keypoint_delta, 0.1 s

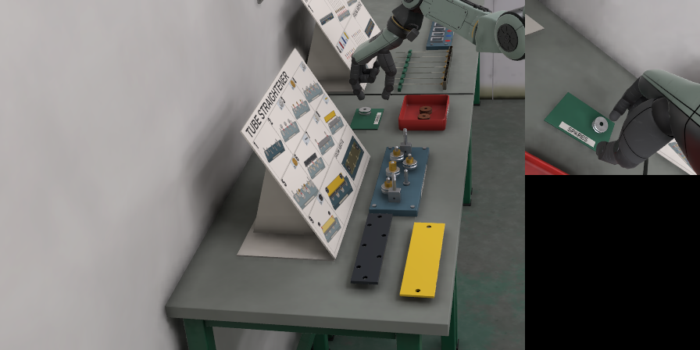R 181 842 2012, 1 100 -1, -97 1 25, 23, tips 20 26 149, 20 86 150, 8 52 89, -13 48 79. Base. Camera 1749, -5 46 89, 99 11 0

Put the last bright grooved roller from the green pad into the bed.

R478501505499501503499500503t500500500i500500500m500500500r500500499 B500500500
